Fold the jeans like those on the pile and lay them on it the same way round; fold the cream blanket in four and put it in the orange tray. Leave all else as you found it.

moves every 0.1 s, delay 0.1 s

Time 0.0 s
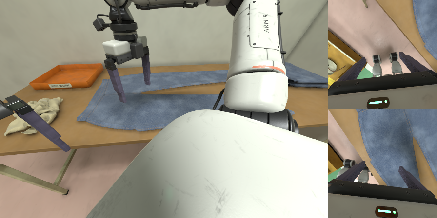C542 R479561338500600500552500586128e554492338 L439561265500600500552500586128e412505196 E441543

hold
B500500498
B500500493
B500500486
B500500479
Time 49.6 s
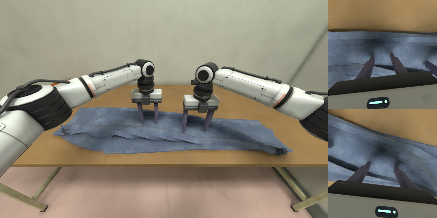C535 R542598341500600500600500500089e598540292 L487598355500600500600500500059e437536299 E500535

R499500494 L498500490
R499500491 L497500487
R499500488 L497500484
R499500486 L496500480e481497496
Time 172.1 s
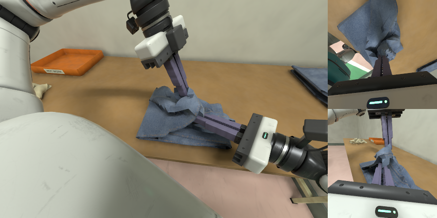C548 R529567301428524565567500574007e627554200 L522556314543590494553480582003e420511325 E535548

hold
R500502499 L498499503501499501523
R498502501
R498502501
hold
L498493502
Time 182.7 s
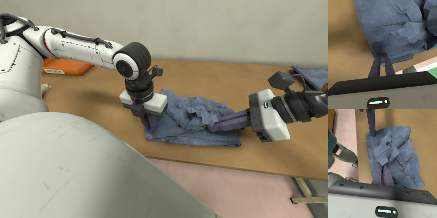C548 R546582301444579526542500591007e623537220 L493594305506600499593494463015e417523327 E535548

R503500500500501500500
R503500500
hold
hold
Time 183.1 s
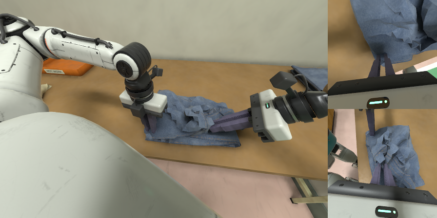C548 R547582301444579526543500590012e624537219 L493594305506600499593494463014e417523327 E535548

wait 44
R500500500500500500512
hold
hold
hold
hold
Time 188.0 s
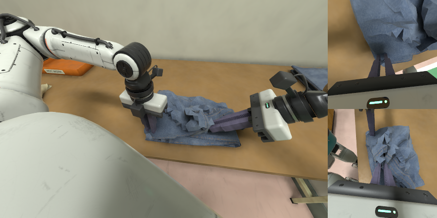C548 R547582301444579526543500590025e623537219 L493594305506600499593495463014e418523327 E535548

hold
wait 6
L500501500500500500503
R502497500 L500497500
R505495498500500500503 L499492501500500500510
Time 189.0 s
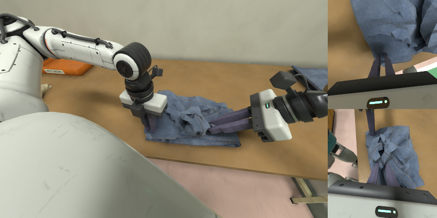C548 R547582301444579526543500590024e623537219 L493594305506600499593494463014e417523327 E535548

R508492497 L500486501
R509490496500500500507 L500481501500500501507
R509490497 L500480501
R507491497500500500511 L501481501500500499512
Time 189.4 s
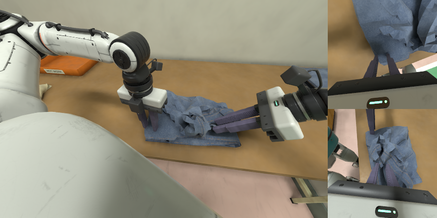C548 R550578299444579526543500590031e625536216 L493588305505600499593495463031e417521326 E535548

R505491497501503501500 L504481501500500497500
R505491498501506502512 L508481500499500495512
R505491498501507502500 L513481500499500494500e499493497
R504491499501507503510 L517481500499500494510
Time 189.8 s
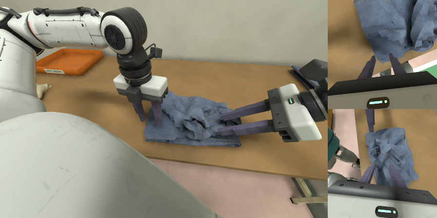C548 R553574298444577530548500588055e626535212 L496579306511599498592489463055e416519325 E535548

R502492499501506503500 L519483499499500494500
R502494499501505502505 L519485499499500495504
R501495500501504501500 L515488500500500496500
R501496500501503501500 L511492500500500497500
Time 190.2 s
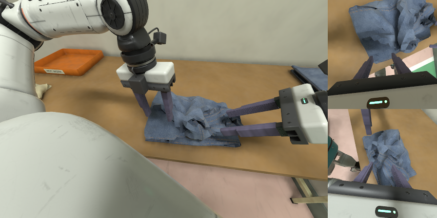C548 R554571298445575537556500583070e627534208 L503572305519598497591482463069e419516326 E535548

L506496500
R500500500500501500500
hold
L500500500
